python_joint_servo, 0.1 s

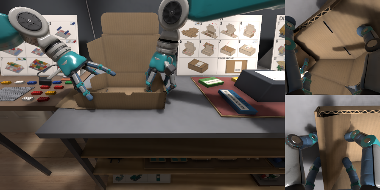R joints 80 29 -82 81 86 -72 23, 484 -54 42, 1 11 -99, 71 70 8, 59, tips 0 -36 123, 36 0 124, 0 36 124, -36 0 123. L joints 45 45 -42 91 88 -72 -43, 485 162 51, 1 -58 -81, -13 81 -58, 121, tips 0 60 125, 79 0 120, 0 -74 123, -75 0 122. Torso joints 432. Base. Head 0 36. Camera 162 0 241, 81 0 -58, 0 -100 0
right.servo_j([1.390, 0.505, -1.426, 1.414, 1.504, -1.255, 0.396])
right.gripper.move(0.059)
right.move_thumb(0.000, -0.036, 0.123)
right.move_index(0.036, 0.000, 0.124)
right.move_middle(0.000, 0.036, 0.124)
right.move_ring(-0.036, 0.000, 0.123)
left.servo_j([0.787, 0.792, -0.738, 1.587, 1.541, -1.252, -0.756])
left.gripper.move(0.121)
left.move_thumb(0.000, 0.060, 0.125)
left.move_index(0.079, 0.000, 0.120)
left.move_middle(0.000, -0.074, 0.123)
left.move_ring(-0.075, 0.000, 0.122)
torso.move(0.432)
base.move(0.000, 0.000, 0.000)
head.move(0.001, 0.620)

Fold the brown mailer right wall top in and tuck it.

right.servo_j([1.396, 0.472, -1.448, 1.376, 1.494, -1.277, 0.399])
right.gripper.move(0.050)
right.move_thumb(0.000, -0.031, 0.122)
right.move_index(0.028, 0.000, 0.122)
right.move_middle(0.000, 0.029, 0.122)
right.move_ring(-0.028, 0.000, 0.121)
left.servo_j([0.760, 0.776, -0.738, 1.559, 1.548, -1.227, -0.787])
left.gripper.move(0.126)
left.move_thumb(0.000, 0.074, 0.122)
left.move_index(0.073, 0.000, 0.122)
left.move_ring(-0.073, 0.000, 0.123)
head.move(0.002, 0.619)
